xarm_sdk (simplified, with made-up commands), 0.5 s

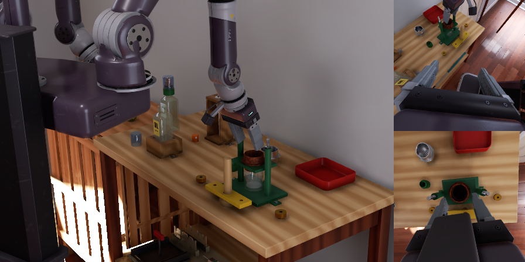R 425 -287 158, 36 -10 -93, -28 -96 0, 60. L 281 8 286, 17 -66 -73, -98 -18 -7, 94. Base. Camera -990 -1099 813, 77 53 -36, 56 -83 -3
right.set_servo_cartesian([424.7, -287.2, 157.9, -180.0, -22.1, -16.1])
right.set_gripper_position(542)
left.set_servo_cartesian([280.9, 8.1, 285.5, -174.7, -42.6, -83.1])
left.set_gripper_position(850)
base.move(0.0, 0.0, 0.0)

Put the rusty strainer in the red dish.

right.set_servo_cartesian([440.9, -291.4, 114.9, -179.9, -22.3, -16.1])
left.set_servo_cartesian([281.0, 7.8, 285.4, -174.7, -42.6, -83.1])
base.move(0.1, -0.1, 0.0)
